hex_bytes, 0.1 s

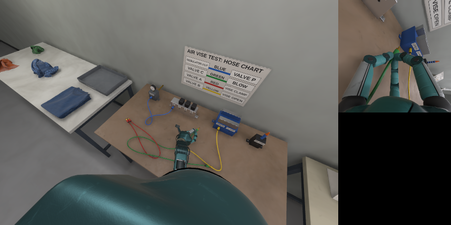R 176 755 400, 70 36 61, 71 -47 -53, 4, tips 0 -12 153, 6 3 151, -10 6 152. Base. Camera 817, 0 80 60, 100 0 0

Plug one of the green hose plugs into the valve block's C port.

8AB7158218B686F7BAFFF800800800800800800800800800800800800
